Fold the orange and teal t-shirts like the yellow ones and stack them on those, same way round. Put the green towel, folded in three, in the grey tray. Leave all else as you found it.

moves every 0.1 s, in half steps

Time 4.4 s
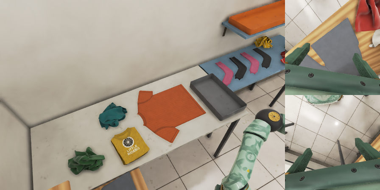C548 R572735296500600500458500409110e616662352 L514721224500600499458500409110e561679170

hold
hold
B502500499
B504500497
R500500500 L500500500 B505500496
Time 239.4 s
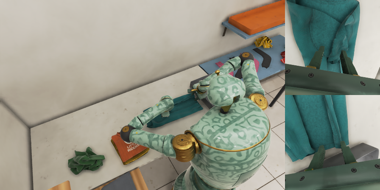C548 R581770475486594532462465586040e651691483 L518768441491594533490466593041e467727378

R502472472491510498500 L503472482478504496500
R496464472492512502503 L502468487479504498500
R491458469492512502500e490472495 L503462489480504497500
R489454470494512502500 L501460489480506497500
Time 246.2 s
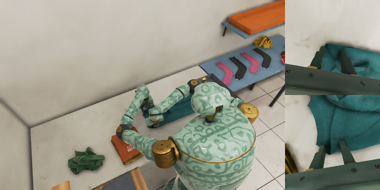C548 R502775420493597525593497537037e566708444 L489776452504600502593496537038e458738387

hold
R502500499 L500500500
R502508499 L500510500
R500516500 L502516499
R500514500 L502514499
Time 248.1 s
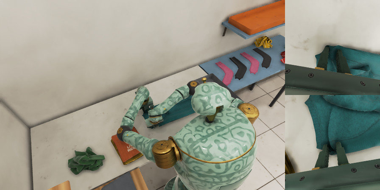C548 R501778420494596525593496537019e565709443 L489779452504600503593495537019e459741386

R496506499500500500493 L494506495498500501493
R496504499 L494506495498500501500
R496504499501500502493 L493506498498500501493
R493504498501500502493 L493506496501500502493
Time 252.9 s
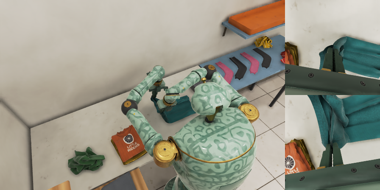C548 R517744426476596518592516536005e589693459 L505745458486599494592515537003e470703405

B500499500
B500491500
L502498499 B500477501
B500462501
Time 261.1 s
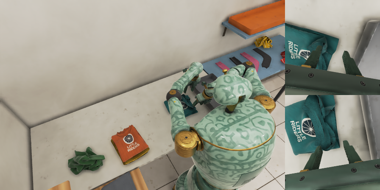C548 R580763451472594516591521537054e658708480 L570763483488599492592515536054e534713430

R487498498507502494505 L490496488497498490505
R484498496510500491500 L487496485496500487500
R482496497512500490504 L484496482495500485504
R479496498511502488500 L482498480495500485500
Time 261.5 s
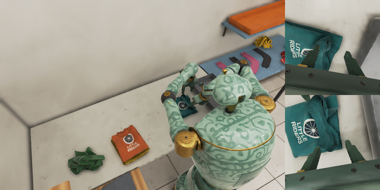C548 R576762451478595523592512537063e649704481 L567762480497599489593506537063e527715429

R479498498513502488505 L482498480495498485505
R478500496513500488500 L481498478494498485500
R476498497511500488506 L481498478494500485506
R475500499511500488500 L481502478497500484500
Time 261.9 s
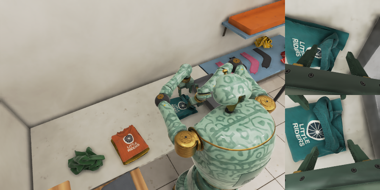C548 R571762451487594532593500537074e635699479 L563762476509599486593497537074e517717426

R475506499511500488506 L481506478500500485506
R475518499509500487500 L481518478502500485500
R479526500507500488500 L485526484504500486500
R490530501503500491500 L491532490503500491500
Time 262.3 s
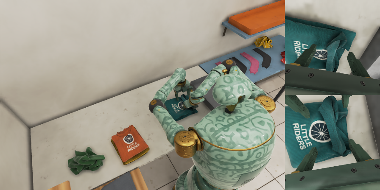C548 R566767451496593537592489537080e624698476 L559767472519597488592487537080e508724421

R498528501503500495500 L499530498503500495500
R504522501 L504522501
R504514499 L506514500
R504506499500500500500
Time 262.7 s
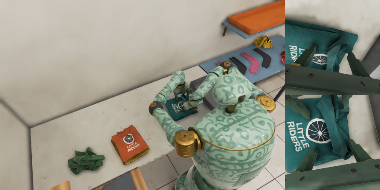C548 R567771451497592538592488537080e622701476 L559771472520597488592485537080e507728420

hold
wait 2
R502498499 L502500499
R504498501 L504500501
R509500503 L509498503
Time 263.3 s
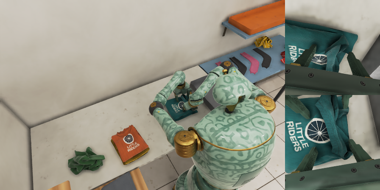C548 R567771451497592538592488537080e622701476 L560771472520597488592485537080e508729420

R514500506500500500496 L512498505502500499497
R519498509 L517498508
R524496510500500500495 L521498508499500498497
R526496509 L523496508
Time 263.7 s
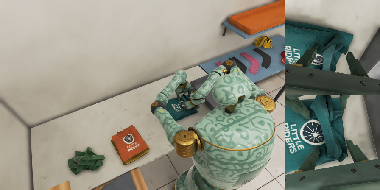C548 R571771453497592538592488537071e627700477 L563771474521597489592485537074e511728422

R526498509499500502494 L521496508500502500494
R526496509 L521496508
R528496509499500502493 L522496510501500502495
R530498510 L522496510
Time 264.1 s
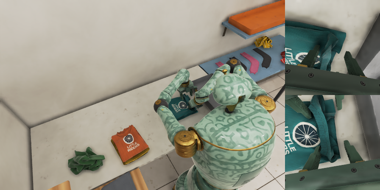C548 R577770455495593537592490537058e634700479 L568771476520597488592485536063e516727424

R530500510499500502494 L524496510499500502494
R528500510499500504500 L524498510499500502500
R526500509499500504500 L524500512499500504494
R518500503495500504500 L522500512499500504500
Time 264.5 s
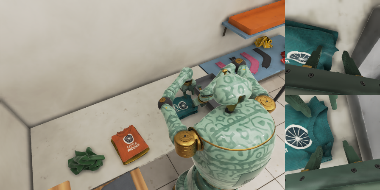C548 R583771458493593536593493537052e643701480 L573771479518598487592488537051e523725426

R508498498492500502500 L520500511499500504500
R503492495492500500500 L511498509499500504500
R500488494492500500500 L504494505500500506500
R502484493490500503500 L501488504502500508500
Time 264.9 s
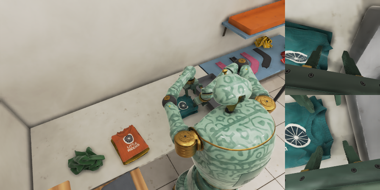C548 R584769457492595531593496537052e647701480 L575770481515598486593491537051e529723428

R504482493490500501500 L499482504502498508500
R504478493490500501500 L500476506500498508500
R502476491492500500500 L497474505500500508500
R503478491492500502500 L499474504
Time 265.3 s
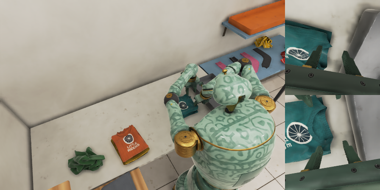C548 R585765456491597524593499538052e650700480 L575766482509599487593497537051e531719429

R502482493494502502500 L497478505501500504500
R503486495 L499484502501500504500
R501490498498500499500 L500490500
L500494500
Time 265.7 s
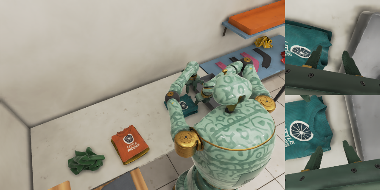C548 R585762455491597521593501537052e652699480 L575762483506599488593499537051e533716429

hold
hold
hold
R494502493498500501500 L493502498501500502500
R488508489496500501497 L486508496499500504497
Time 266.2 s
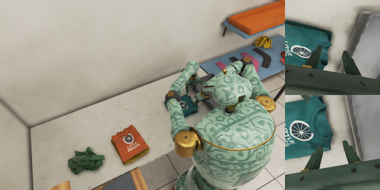C548 R585762454491598520593501537052e652700480 L574762483506599488593499537051e532716429

R480514483493500504500 L477516494500500506500
R478520482491500505500 L473520493500500508500
R480526483490500503500 L477526494500500508500
R483530486492500502500 L484530494500500506500
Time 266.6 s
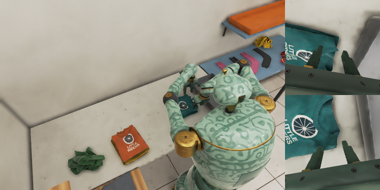C548 R580767451489598514593506537049e648705481 L569767482501599488593504537048e529718429

R489534491 L491532497
R494534493 L496532499501500502500
R497528497 L498528501
R499520498 L500518500
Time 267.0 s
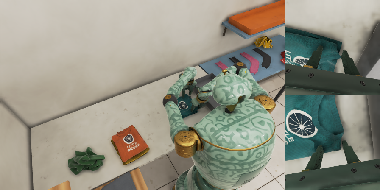C548 R578774450488599512593507537049e646710481 L568774482499599488593506537048e529722428

L501508498
R501502498
hold
hold
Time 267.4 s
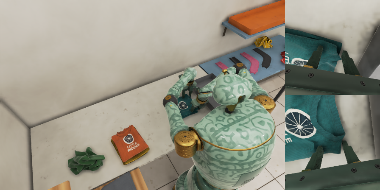C548 R579775449488599512593507537049e646711481 L568775482499599488593506537048e529723428

R500500500 L500500500
R500508500 L500510500
R500518500 L499518498
R500516500 L499516498
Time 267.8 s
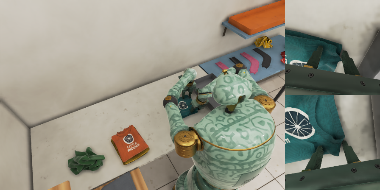C548 R578777450488599512593507537049e646712481 L568777482499599488593506537048e530724428

R500508500 L499510498
L501506498
L501506498
L500506500
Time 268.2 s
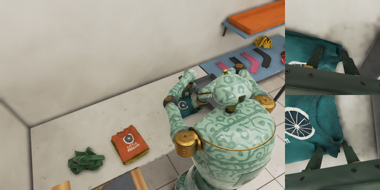C548 R578778450487598512593507537049e647713481 L568778481498599488593506537048e530725427

R500504500
hold
hold
L499506498
R500506500499500498495 L499506498499500498494
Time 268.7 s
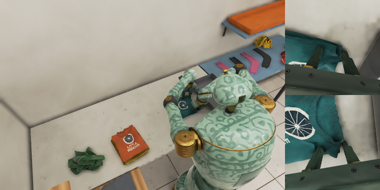C548 R578778450487598512593508537048e647713481 L568779481498599488593506537048e530725427

R499504498 L498504499
R498504499499500498494 L497504497499500498494
R498504499 L497506497
R498504499499500498495 L497506497500500500495
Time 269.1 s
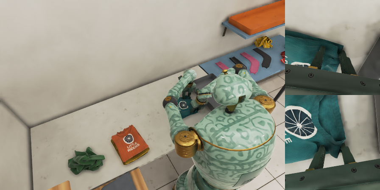C548 R577778449487598512593508537034e646713481 L567779481498599488593506537033e529725427

R496504499 L495504497
R498506499499500498494 L495506497499500498495
R497504497 L495506497
R497504497499500498495 L495506497499500498494
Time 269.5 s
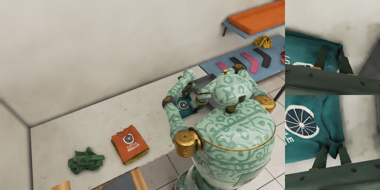C548 R577778449487598512592508537024e645713480 L566778481498599488593506537023e528726427

R495506497 L493506498
R495506497499500498494 L495506497500498500495
R495504497 L493506496
R498504499499500498494 L493504498500500500493
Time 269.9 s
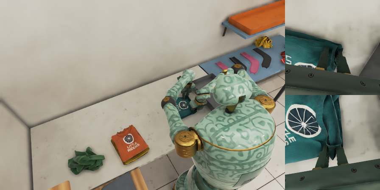C548 R575777448487599511592508537014e644713480 L565778480498599488593506537015e527726427

R498504499 L493506498
R495506497500500500493 L495506497500500500493
R493506496500500500493 L491506497500500500493
R491504497 L490506495
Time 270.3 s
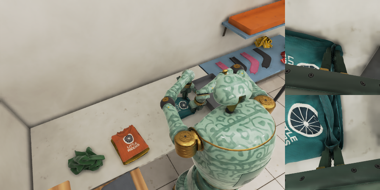C548 R574777448487598512592508537008e642713480 L564778480498599488593506537008e525726426

R493504496 L490506495
hold
L498506499
hold
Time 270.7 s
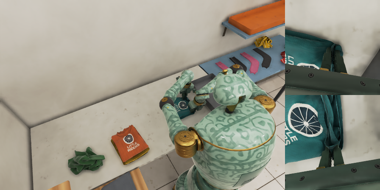C548 R574777448487598512592508537007e641713480 L563778479498599488593506537008e524726426

hold
hold
R500498500 L498498499
R498490501 L498490499
R496476499 L495476497
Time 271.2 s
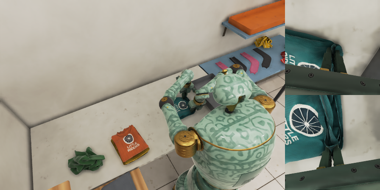C548 R573776448487599511592508537006e641712480 L563777479498599488593506537007e523725426

R494462495 L494462495
R492456494 L492454494
R490454495500500500490 L490452495
R488454493 L488452493
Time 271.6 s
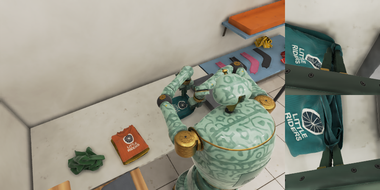C548 R572766447487599511593508537005e639707480 L561767479498599488593506537006e520720427

R483456492 L485454492
R481458491 L481456491
R481462491 L481460491
R483472492 L485470492
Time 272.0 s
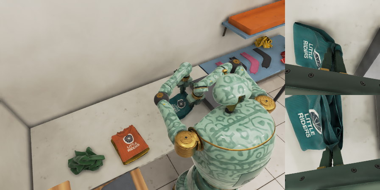C548 R568758445488599511593507537005e635702479 L557758477498599488593506537006e516714426

R488482495 L490482495
L495492497
hold
hold
hold
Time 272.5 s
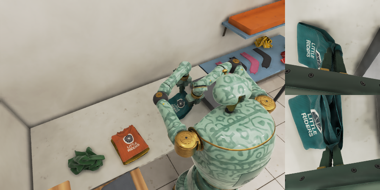C548 R566757445487599511593507537005e634700479 L556757477498599488593506537006e514712426

hold
R499496498 L501496498
R501486498e501484496 L501486498e503482497
R501472498e505468490 L501470498e508464491
R501458498502500501500e508458485 L501456498e513452488
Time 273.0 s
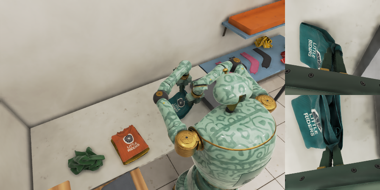C548 R566754445488599511593507537005e634697478 L556753477498599488593506537006e515708425

R501448498e510452485 L503448497e515448487
R502450499e508452485 L501450498e515450487
R500454500e508452485 L500452500e515454487
R501458498e508456485 L500458500502500499500e516458489
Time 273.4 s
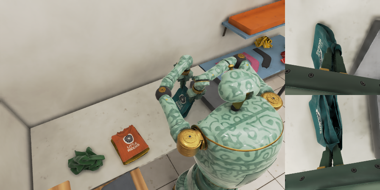C548 R567743445487598512593507537005e636686475 L556742476498599488593506537006e519697422

R501456498e508454485 L500456500e516456489
R500456500e508454485 L499456498e517456489
R500454500e506454486 L501454498e520456490
R500456500e507454488 L502458499e520458490
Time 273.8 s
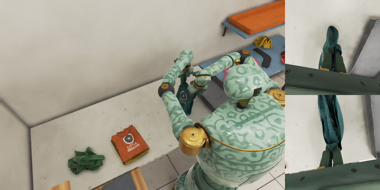C548 R567733445487598512592507537005e638676472 L556733476499599489593506537006e522688420

R500456500e507454488 L500458500e521458492
R500460500e505456488 L500460500e522462491
R500466500e505460488 L500466500e522466491
R500480500e504474493 L500480500498500501500e519480492
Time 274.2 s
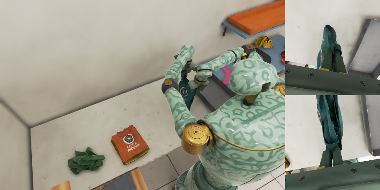C548 R567725445487598512593507537005e639667469 L556725477499599489593505537006e527679418

R500492500498500501500 L500494500e512494499
Le502504499
R500498500
hold
